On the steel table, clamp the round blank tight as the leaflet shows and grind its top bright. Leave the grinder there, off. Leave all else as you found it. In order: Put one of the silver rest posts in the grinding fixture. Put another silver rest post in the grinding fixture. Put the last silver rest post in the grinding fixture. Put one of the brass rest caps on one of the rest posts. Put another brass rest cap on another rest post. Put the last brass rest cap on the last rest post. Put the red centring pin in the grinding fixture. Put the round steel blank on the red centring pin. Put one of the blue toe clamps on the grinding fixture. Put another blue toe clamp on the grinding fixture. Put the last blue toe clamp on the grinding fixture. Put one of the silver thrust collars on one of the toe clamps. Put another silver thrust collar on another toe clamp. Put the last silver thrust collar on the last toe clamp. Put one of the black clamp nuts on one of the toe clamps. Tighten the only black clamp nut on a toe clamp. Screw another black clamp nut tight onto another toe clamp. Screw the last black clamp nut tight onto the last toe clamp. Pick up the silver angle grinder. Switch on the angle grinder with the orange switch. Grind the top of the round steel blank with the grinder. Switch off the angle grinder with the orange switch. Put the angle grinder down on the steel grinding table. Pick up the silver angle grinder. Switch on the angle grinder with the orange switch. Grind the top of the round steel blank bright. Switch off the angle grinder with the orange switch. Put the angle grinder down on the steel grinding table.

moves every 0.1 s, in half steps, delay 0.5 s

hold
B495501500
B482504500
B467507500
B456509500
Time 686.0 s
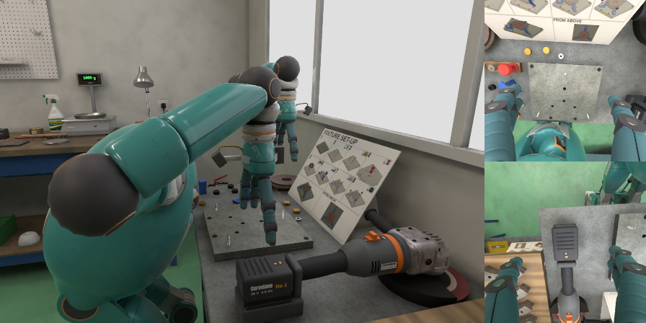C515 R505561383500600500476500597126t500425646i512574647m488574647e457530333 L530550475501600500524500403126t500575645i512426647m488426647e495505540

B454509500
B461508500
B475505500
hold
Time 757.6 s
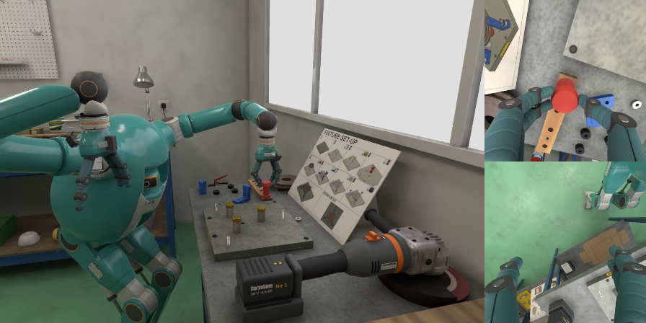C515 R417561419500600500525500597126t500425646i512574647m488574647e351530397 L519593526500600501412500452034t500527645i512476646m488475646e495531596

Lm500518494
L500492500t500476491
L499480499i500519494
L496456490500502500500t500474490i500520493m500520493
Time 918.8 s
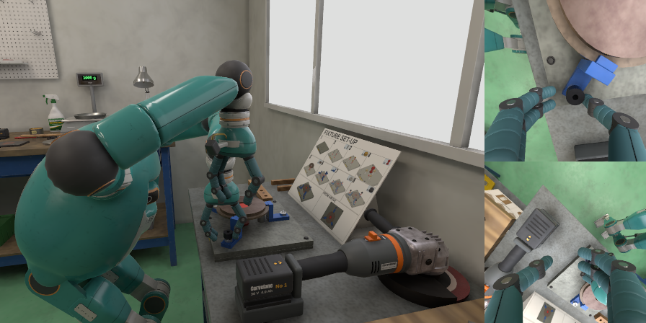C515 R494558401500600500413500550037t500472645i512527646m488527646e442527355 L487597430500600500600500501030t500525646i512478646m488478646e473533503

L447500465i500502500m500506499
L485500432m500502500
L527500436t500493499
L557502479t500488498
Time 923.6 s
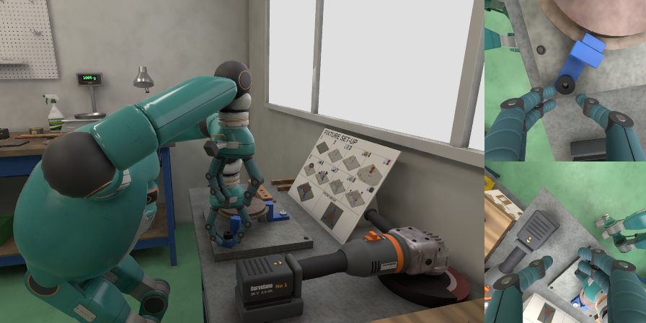C515 R493558400500600500413500550037t500472645i512527646m488527646e441527355 L491597431499600500600501501030t500523646i512472648m488478647e473534503

L506500431m500501500
L544504453t500489498
L562502510t500492499
L535500563t500498500
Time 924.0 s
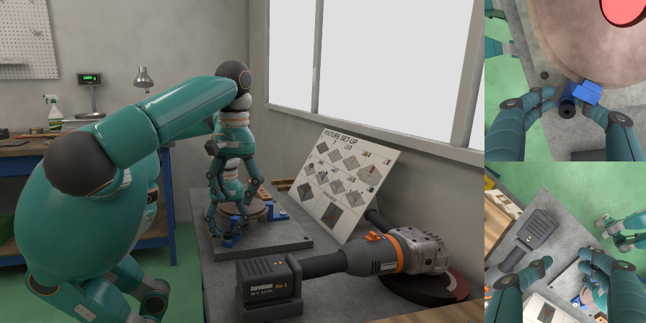C515 R494558401500600500413500550037t500472645i512527646m488527646e441527355 L485597439500600501600500501030t500526646i512479646m488477647e477530512

L495500573
L449500543i500512498
L439500491t500501500i500504499m500508498
L463500441i500501500m500503499
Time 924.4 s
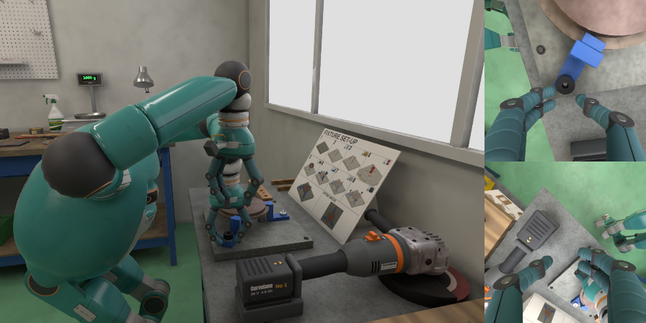C515 R493558400500600500413500550037t500472645i512527646m488527646e441527355 L490597430499600500600501501029t500523645i512477647m488478647e472534502

L506500428i500499500m500501500
L544502453t500489498
L561500511
L536500565t500498500
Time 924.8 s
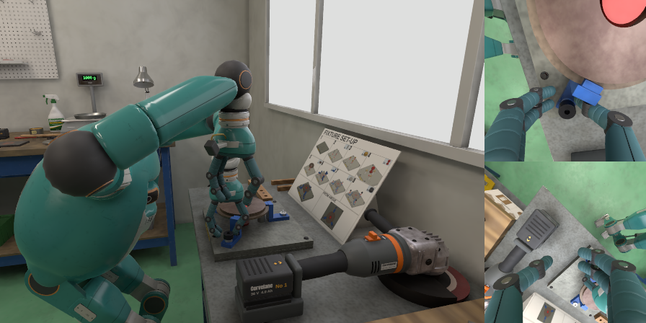C515 R494558401500600500413500550037t500472645i512527646m488527646e441527355 L485597440500600501600500501030t500525646i512479647m488477647e477531512

L495500571i500506499
L449502543t500501500i500512497
L439502491i500504499m500508498
L463500441i500501500m500503499
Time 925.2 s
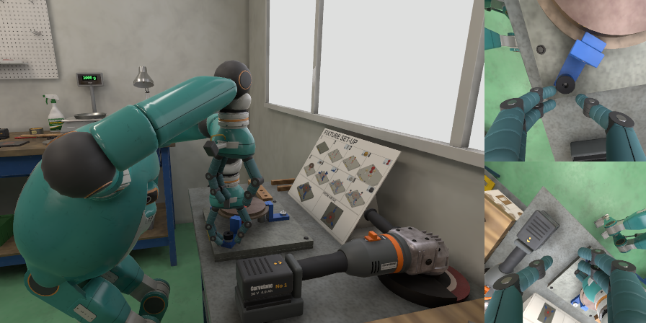C515 R493558400500600500413500550037t500472645i512527646m488527646e441527355 L490597430499600500600501501029t500524645i512477647m488478647e472534502

L506500431m500501500
L545502455t500489498
L562500510t500492498
L537500562t500498500
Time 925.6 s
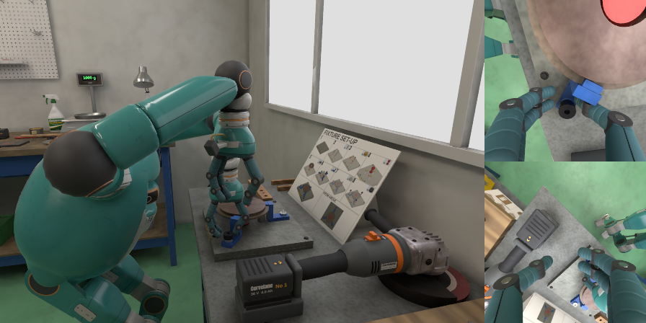C515 R494558401500600500413500550037t500472645i512527646m488527646e441527355 L485598440500600500600500501028t500523645i512478646m488477647e477531513

L494500572
L449500543i500512498
L441500493i500505499m500508498
L462500442i500501500m500503499
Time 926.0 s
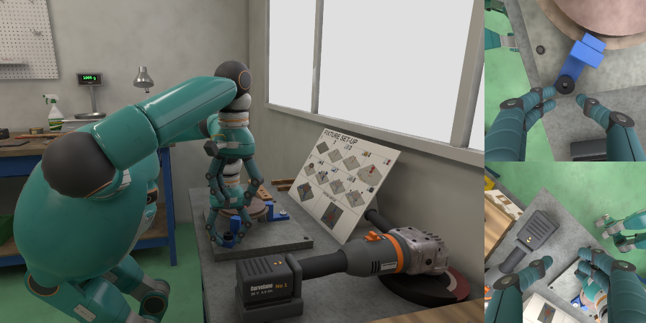C515 R493558400500600500413500550037t500472645i512527646m488527646e441527355 L491598431499600500600501501031t500523645i512472648m488478647e473535503

L494500442m500501500
L515502483t500489498i500499500
L528500521t500488497
L518500522t500491498
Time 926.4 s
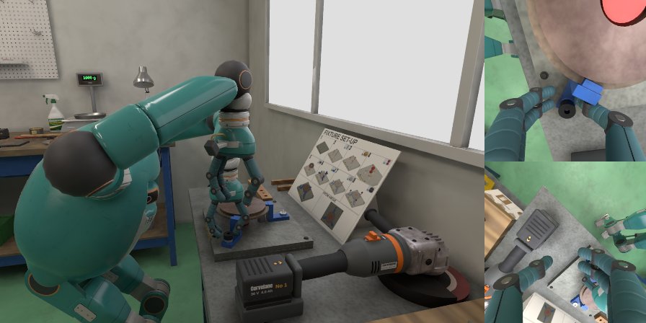C515 R494558401500600500413500550037t500472645i512527646m488527646e441527355 L486598440500600500600500501028t500523646i512478647m488477647e477532513

hold
hold
L499500499
L500498500500494500500t500498499
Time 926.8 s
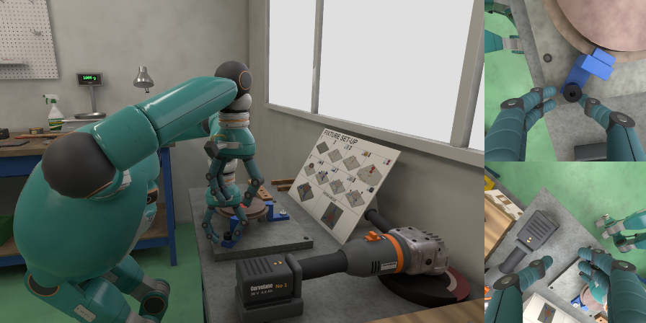C515 R494558400500600500413500550037t500472645i512527646m488527646e441527355 L487598434500600500600500501030t500526646i512478647m488478647e474533506

L500498500500484500500
L499496499500476500500t500499500
L499496499500474500500
L499496501500480500500t500501500i500505500m500506500
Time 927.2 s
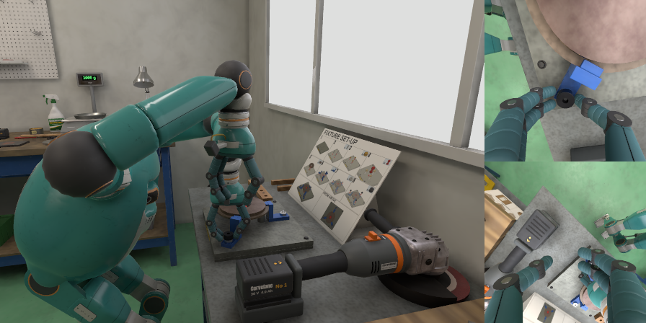C515 R494558401500600500413500550037t500472645i512527646m488527646e441527355 L488598435500600500600500501026t500521645i512478647m488478647e476533508

L499498501500490500500
Li500505500m500506500
Li500505500m500506500
Lt500501500i500505500m500506500
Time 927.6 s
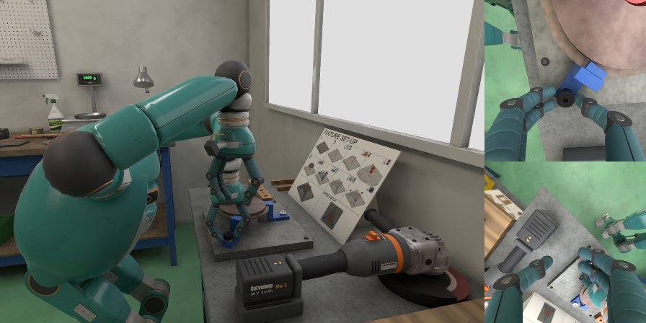C515 R494558401500600500413500550037t500472645i512527646m488527646e441527355 L488597435500600500599500516026t500522645i512478647m488478647e475532508

Li500505500m500501499
Lt500495499i500503499m500504498
Lt500484495i500509496m500511495
Lt500481493i500512494m500514494
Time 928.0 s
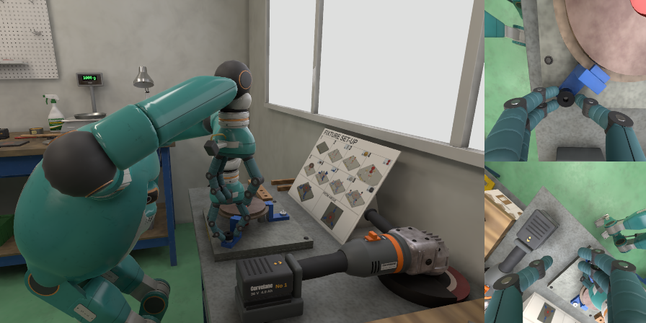C515 R494558401500600500413500550037t500472645i512527646m488527646e441527355 L488597435500600500598500521022t500523645i512483647m488484647e475532508

Li500513494
L500500500500514500500t500483493i500514494m500515494
L500500500500540500500
L501500501500562500500t500482493
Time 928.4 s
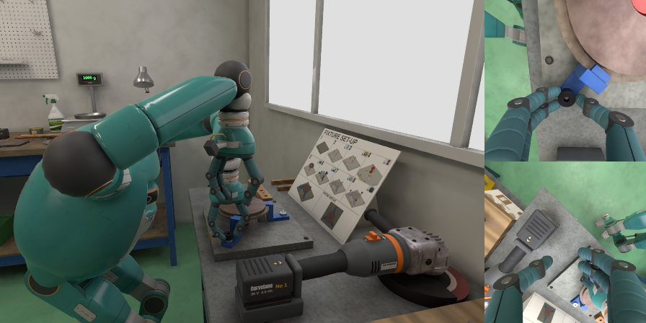C515 R494558401500600500413500550037t500472645i512527646m488527646e441527355 L488597435500600500598500521020t500523645i512485647m488486647e475532508

L501498501500574500500t500480492i500516494m500516494e500500503
L501498501499580499500t500477490i500519492m500517493
L501500501499582499500t500476489i500520491m500518492
L503500503500578500500m500516492
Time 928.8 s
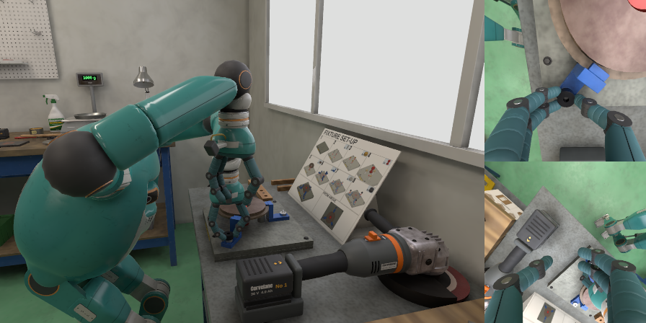C515 R494558401500600500413500550037t500472645i512527646m488527646e441527355 L488597435500600500599500512017t500521645i512486646m488487646e475532508

L504500504500572500500i500522490m500514493
L506498503499552499500i500523490m500513494
L507498504500524497500i500524489m500510495
hold
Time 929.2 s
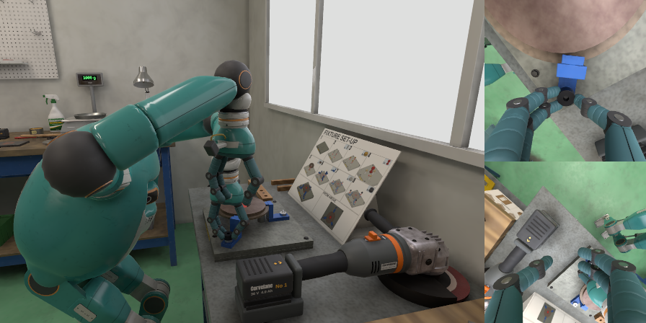C515 R494558401500600500413500550037t500472645i512527646m488527646e441527355 L488597435500600500587500451015t500520645i512484647m488491646e476533508

Li500525489m500507497
hold
Lt500489496i500513495m500504498
Lt500501500i500501500m500500499
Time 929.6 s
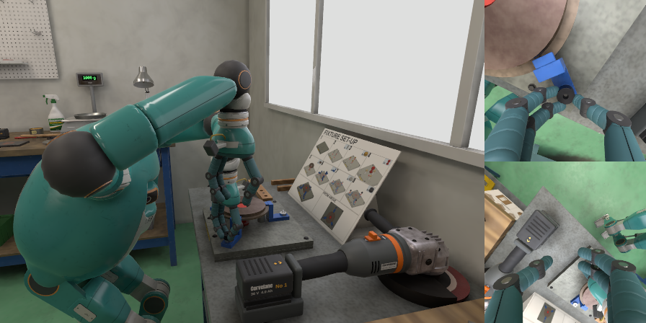C515 R493558401500600500413500550037t500472645i512527646m488527646e441527355 L487597435499600500563500423013t500519644i512483647m488494644e476535508

Lt500501500i500499500m500499500
Lt500503500i500498500m500497500
Lt500503500i500497500m500496500
hold
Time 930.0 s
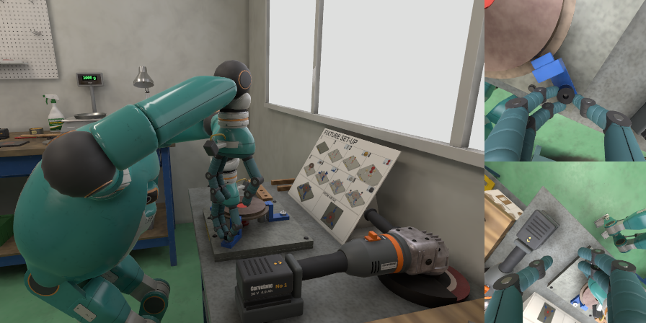C515 R494558401500600500413500550037t500472645i512527646m488527646e441527355 L487597435500600500562500422013t500519644i512483647m488494645e476535508

hold
Lt500499500
L504500502500484500500t500497500
L504500502500456500500m500502499
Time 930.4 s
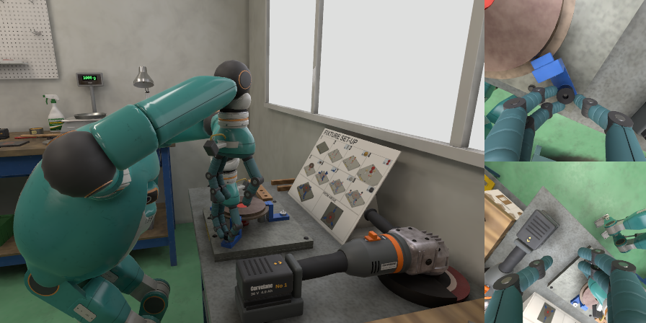C515 R494558401500600500413500550037t500472645i512527646m488527646e441527355 L487597435500600500562500422018t500522644i512480647m488492645e476535508

L504500502500434500500t500497500
L504500502500424500500t500497499m500503498
L503500500500422500500m500505498
L501500501501424499500t500497499
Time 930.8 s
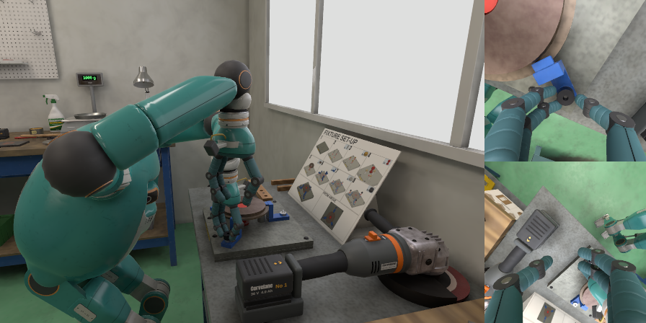C515 R494558401500600500413500550037t500472645i512527646m488527646e441527355 L488597435500600500563500423022t500523644i512479647m488488645e476535509

L501500501500426500500t500497499m500506498
L501500501500428500500m500507498
L501500501501446501500t500501501i500507499m500498501
L501500501501474501500t500502501
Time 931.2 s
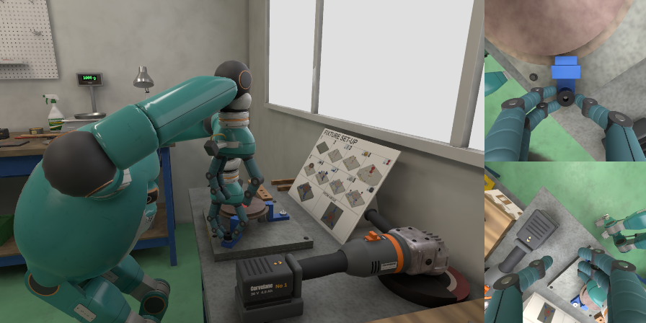C515 R494558401500600500413500550037t500472645i512527646m488527646e441527355 L488597435500600500592500461022t500521645i512478647m488486645e476534509

Li500507499m500498501
Lt500500501i500501499
Lt500490497i500507497m500507498
Lt500481492i500514494m500515494
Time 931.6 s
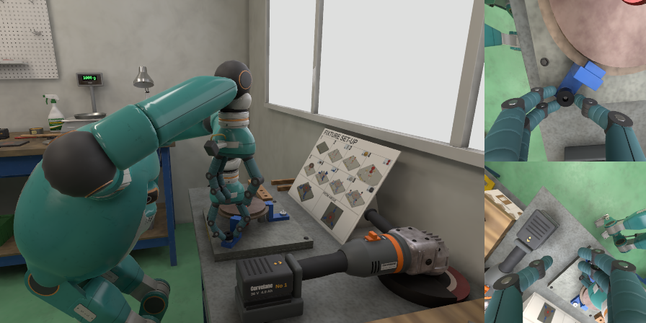C515 R494558401500600500413500550037t500472645i512527646m488527646e441527355 L488597435500600500598500518022t500521645i512479647m488485646e475531508

Lt500476489i500520492m500520492
Lt500480491i500517493m500517493
L499500501500510500500t500485494i500514495m500513495
L500500500500530500500
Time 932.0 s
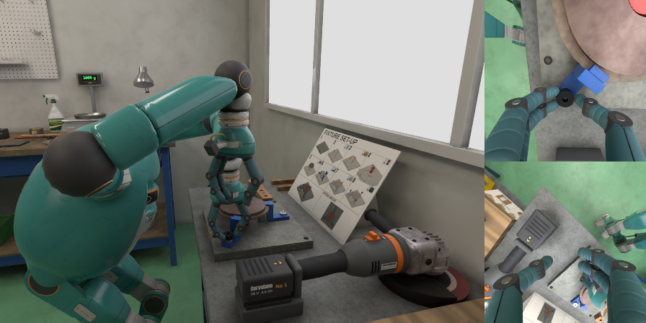C515 R494558401500600500413500550037t500472645i512527646m488527646e441527355 L488597436500600500598500521020t500521645i512483646m488484647e475531508

L500498500500548500500
L500500500499558499500t500482493i500516494m500514495
L500500503499564499500t500480491i500518492m500515493
L500500503500566500500t500477489i500521491m500515493
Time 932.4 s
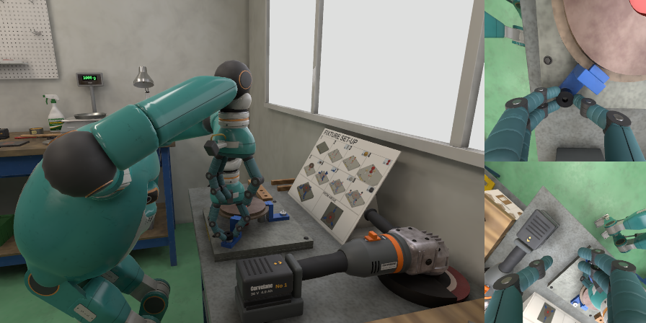C515 R494558401500600500413500550037t500472645i512527646m488527646e441527355 L488597436500600500598500520017t500519644i512485646m488486646e475531508

L501500504500566500500m500513494
L504498507500566500500i500522490m500511495
L505498509501562499500t500478490i500523490m500507497
L505498509500554497500
